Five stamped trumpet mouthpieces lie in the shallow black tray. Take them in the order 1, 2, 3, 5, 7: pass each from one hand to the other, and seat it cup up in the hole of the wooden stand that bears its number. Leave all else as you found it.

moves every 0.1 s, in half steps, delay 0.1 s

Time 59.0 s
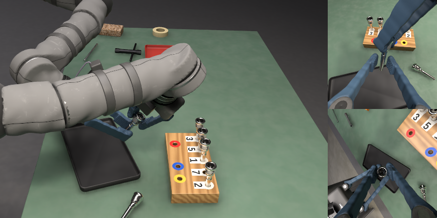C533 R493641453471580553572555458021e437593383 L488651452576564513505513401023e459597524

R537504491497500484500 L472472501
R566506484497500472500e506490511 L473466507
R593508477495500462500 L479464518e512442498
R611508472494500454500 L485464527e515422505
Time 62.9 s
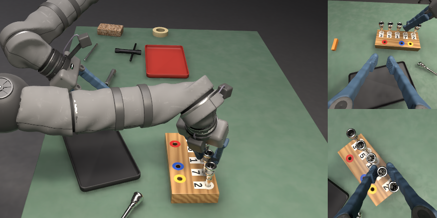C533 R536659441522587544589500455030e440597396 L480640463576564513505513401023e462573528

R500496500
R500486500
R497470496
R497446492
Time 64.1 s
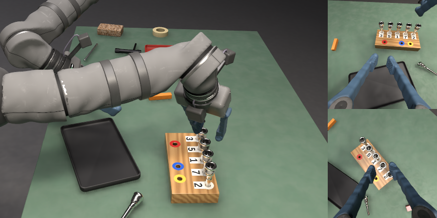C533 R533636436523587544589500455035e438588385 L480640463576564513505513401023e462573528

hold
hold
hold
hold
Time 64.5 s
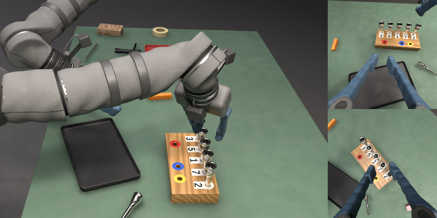C533 R533635436523587544589500455035e438587385 L480640463576564513505513401023e462573528

hold
hold
hold
hold
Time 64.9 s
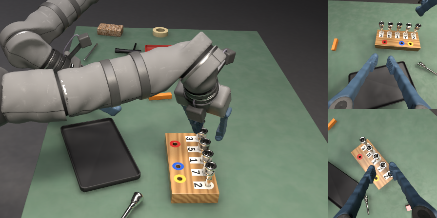C533 R533635436522587544589500455035e438587385 L480640463576564513505513401023e462573528

done
